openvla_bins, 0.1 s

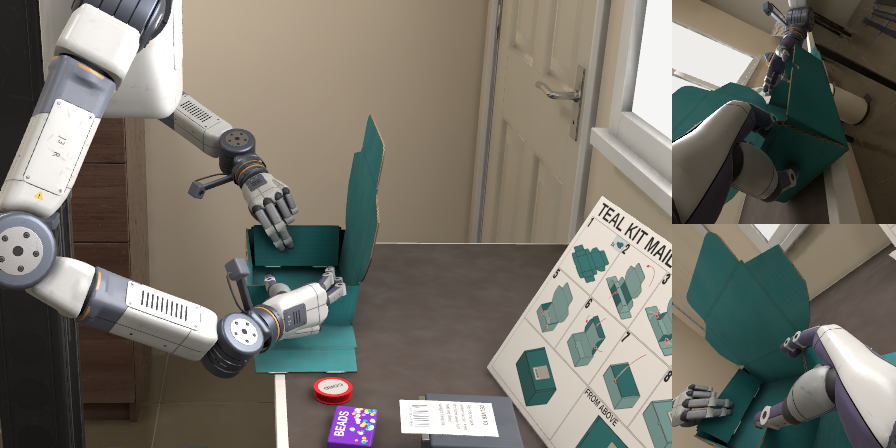R -58 89 1584, -8 -27 96, 99 -10 6, 81, tips 20 2 127, 24 97 126, 8 99 126, -10 42 59, -21 41 53. L -94 36 1816, 50 87 -1, -9 6 99, 21, tips 13 -29 123, 22 -65 124, 6 -65 126, -11 -43 56, -22 -42 51. Base. Camera 720, 3 -94 -35

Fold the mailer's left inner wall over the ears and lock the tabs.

128 128 128 128 128 128 221 128 128 128 128 128 128 128 128 128 128 128 128 128 128 128 128 129 127 133 128 128 15 128 129 129 128 128 128 128 128 128 128 128 128 128 128 128 128 128 128
